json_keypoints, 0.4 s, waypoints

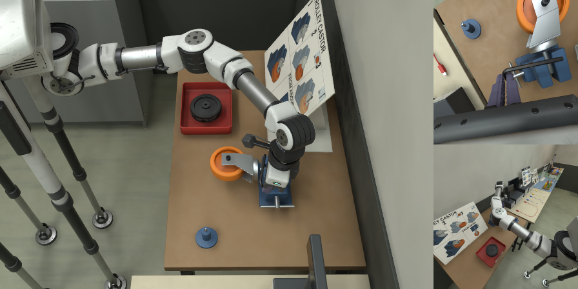R 672 -410 162, -18 6 -98, 44 90 -3, 5. Camera 425 -947 1150, 13 57 -81, 97 -26 -3
{"arm": {"points": [694.2, -416.8, 279.5, 666.5, -421.2, 162.1, 677.7, -398.3, 161.4]}}

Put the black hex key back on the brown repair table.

{"arm": {"points": [682.1, -441.9, 258.6, 675.5, -454.1, 139.0, 690.9, -441.4, 138.5]}}
